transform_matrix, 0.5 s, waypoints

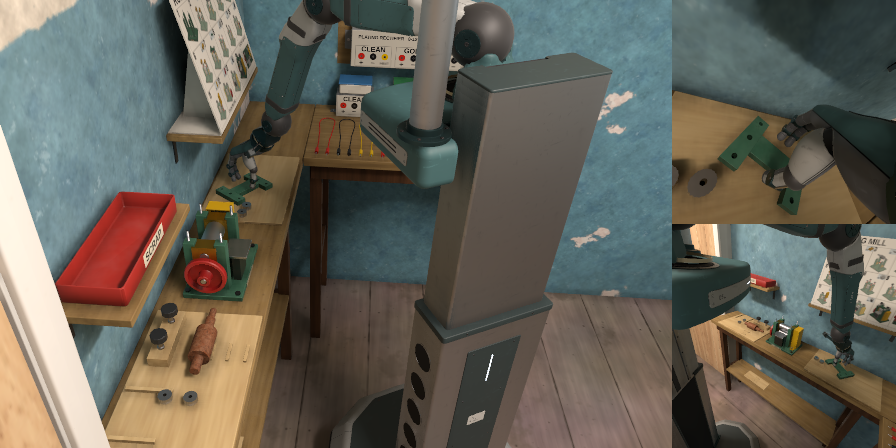R 579 324 46, -2 3 -100, 89 46 0, 50, tips 15 15 124, 24 79 126, 6 79 125. Base. Camera -790 652 890, 74 -33 -58, -39 -92 2
matrix: -0.458 0.889 -0.020 0.579 0.888 0.459 0.035 0.324 0.040 -0.002 -0.999 0.046; gripper: 0.050; thumb: 0.015 0.015 0.124; index: 0.024 0.079 0.126; middle: 0.006 0.079 0.125
base: 0.000 0.000 0.000

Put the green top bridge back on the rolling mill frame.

matrix: -0.449 0.893 -0.024 0.583 0.892 0.450 0.040 0.323 0.046 -0.004 -0.999 0.038; thumb: 0.015 0.014 0.124
